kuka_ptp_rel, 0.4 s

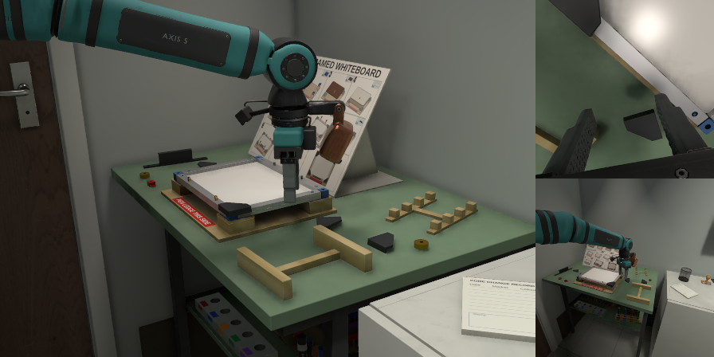R joints 21 7 100 0 73 19, 675 -240 878, -1 0 -100, 65 76 0, 59. Base. Camera 58 -1116 1258, 52 80 -32, 83 -56 -5

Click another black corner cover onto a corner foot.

PTP_REL {A1 0.50, A2 2.81, A3 -1.15, A4 0.48, A5 -1.81, A6 -3.55}
